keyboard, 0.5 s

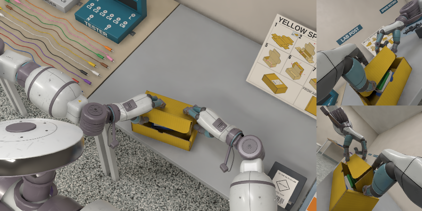R 119 1356 815, -46 70 55, -53 -71 46, 32, tips 21 22 153, 21 95 155, 9 54 91. L -19 1341 835, 42 84 35, -75 53 -40, 36, tips 22 -19 153, 21 -97 155, 9 -55 93. Base. Camera 1483, 0 84 54, 100 0 0

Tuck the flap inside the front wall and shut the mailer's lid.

R> z4 thumb 0 -5 0 index 0 3 0 L> f4 i4 e2 x1
